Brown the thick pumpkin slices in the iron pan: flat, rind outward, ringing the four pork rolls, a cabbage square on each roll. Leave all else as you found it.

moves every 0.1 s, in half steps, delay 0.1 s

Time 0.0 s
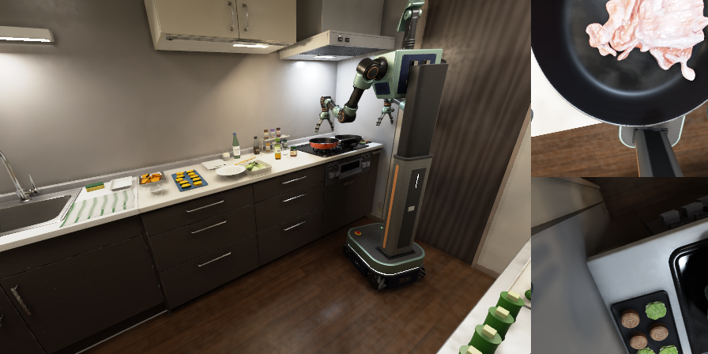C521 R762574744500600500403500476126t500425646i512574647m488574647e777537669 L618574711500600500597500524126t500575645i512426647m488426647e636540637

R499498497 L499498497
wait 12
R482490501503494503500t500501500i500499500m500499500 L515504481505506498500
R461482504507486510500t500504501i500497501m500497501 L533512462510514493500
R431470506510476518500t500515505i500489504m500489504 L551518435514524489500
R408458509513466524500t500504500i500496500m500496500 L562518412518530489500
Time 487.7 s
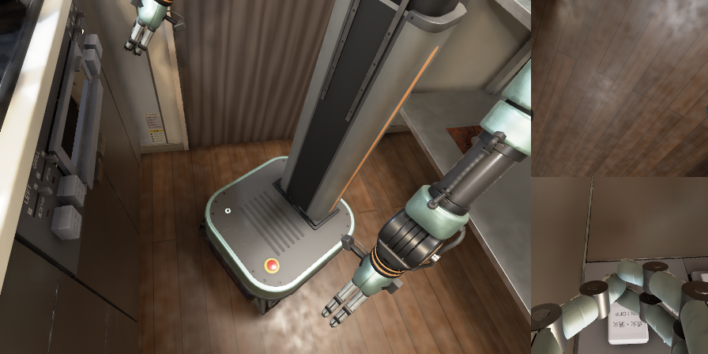C555 R430621426444582487522500403000t500496645i512506646m488504647e504508454 L568655288498599486579510561126t500575645i512426647m488426647e587523318

hold
hold
hold
hold
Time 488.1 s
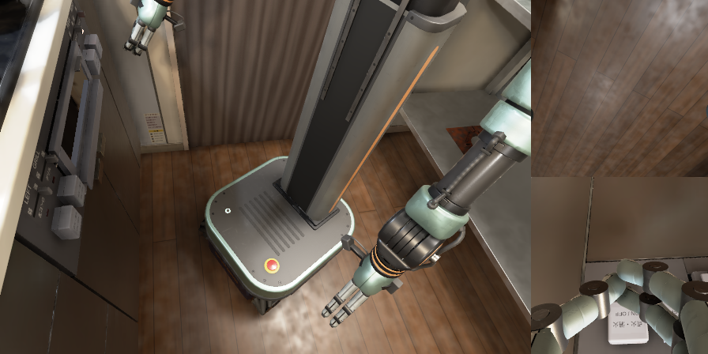C555 R430621426444582487522500403000t500496645i512506646m488504647e504508454 L568655288498599486579510561126t500575645i512426647m488426647e587523318

hold
hold
hold
hold
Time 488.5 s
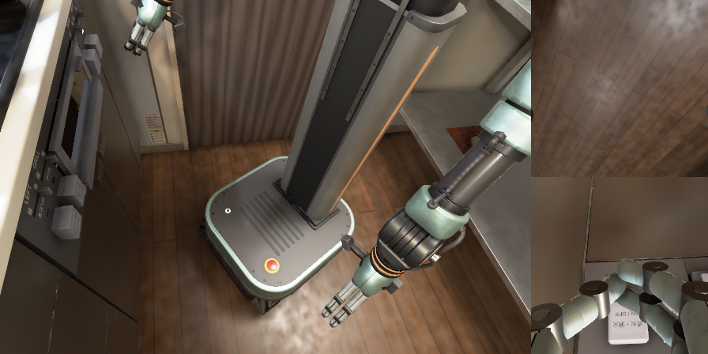C555 R430621426444582487522500403000t500496645i512506646m488504647e504508454 L568655288498599486579510561126t500575645i512426647m488426647e587523318

hold
hold
hold
hold
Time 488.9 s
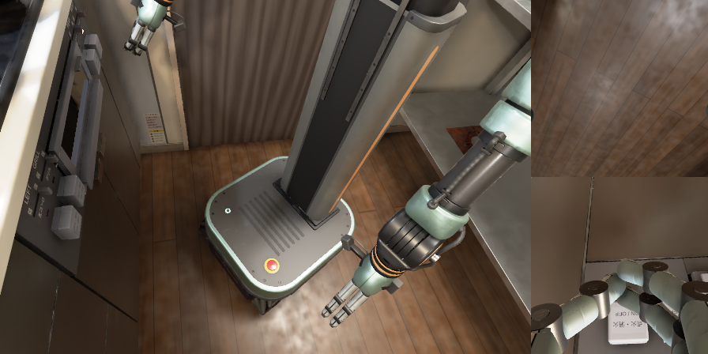C555 R430621426444582487522500403000t500496645i512506646m488504647e504508454 L568655288498599486579510561126t500575645i512426647m488426647e587523318

hold
hold
hold
hold
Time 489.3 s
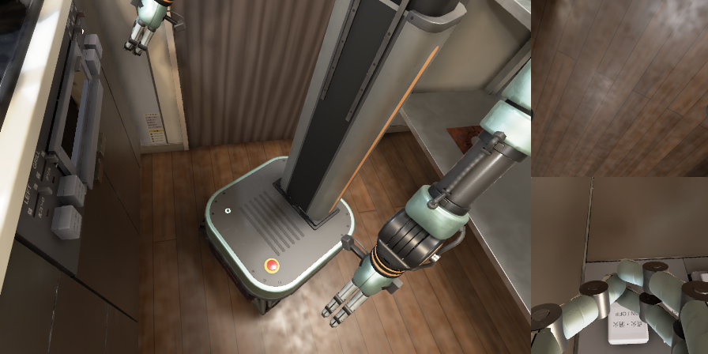C555 R430621426444582487522500403000t500496645i512506646m488504647e504508454 L568655288498599486579510561126t500575645i512426647m488426647e587523318

hold
hold
hold
hold
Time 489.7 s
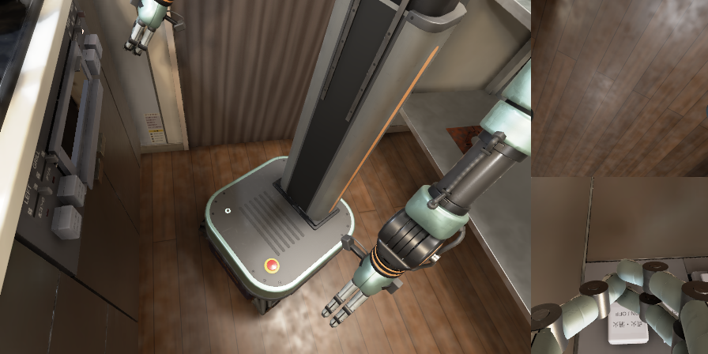C555 R430621426444582487522500403000t500496645i512506646m488504647e504508454 L568655288498599486579510561126t500575645i512426647m488426647e587523318

hold
hold
hold
hold
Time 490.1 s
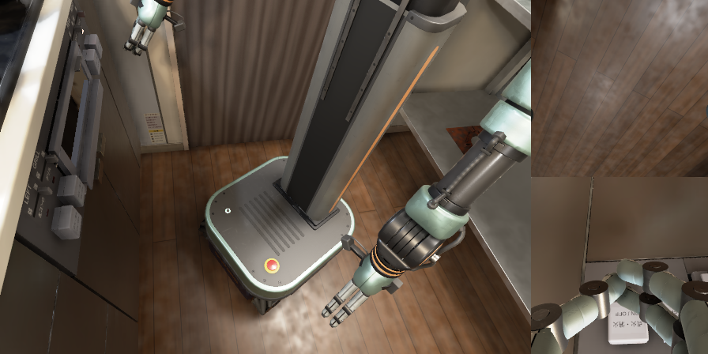C555 R430621426444582487522500403000t500496645i512506646m488504647e504508454 L568655288498599486579510561126t500575645i512426647m488426647e587523318

hold
hold
hold
hold
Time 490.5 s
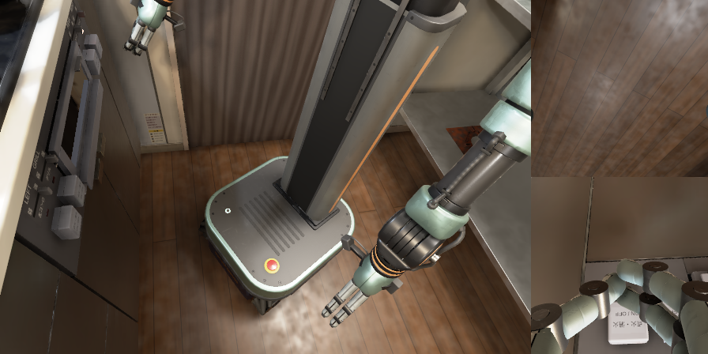C555 R430621426444582487522500403000t500496645i512506646m488504647e504508454 L568655288498599486579510561126t500575645i512426647m488426647e587523318

hold
hold
hold
hold
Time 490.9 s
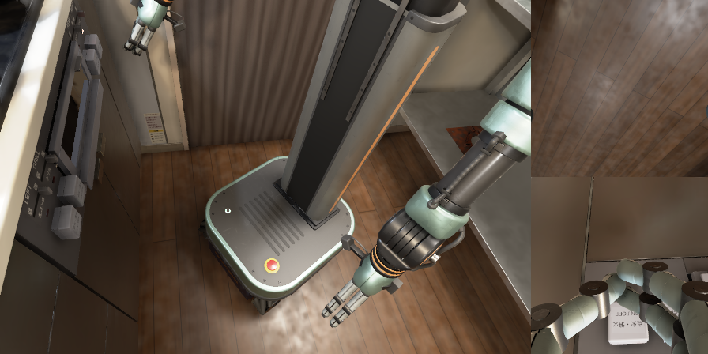C555 R430621426444582487522500403000t500496645i512506646m488504647e504508454 L568655288498599486579510561126t500575645i512426647m488426647e587523318

hold
hold
hold
hold
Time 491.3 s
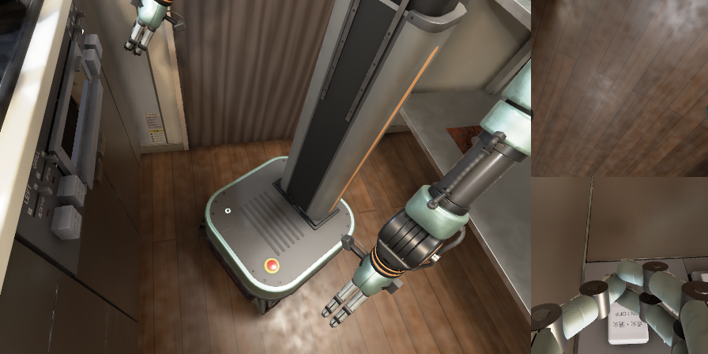C555 R430621426444582487522500403000t500496645i512506646m488504647e504508454 L568655288498599486579510561126t500575645i512426647m488426647e587523318

hold
hold
hold
hold
